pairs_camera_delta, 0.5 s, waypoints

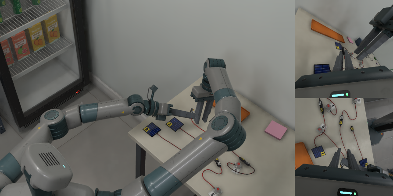R 225 90 1708, -13 80 59, -92 13 -37, 27. L 192 77 1765, 93 19 31, 33 -8 -94, 8. Camera 1451, 3 -66 -75

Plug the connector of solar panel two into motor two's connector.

R: position x=-1 y=+64 z=-27 rotation rx=-10.3 ry=-0.8 rz=-22.5 grip=+3 | L: position x=+1 y=+4 z=+3 rotation rx=+22.9 ry=+8.6 rz=+7.3 grip=-8
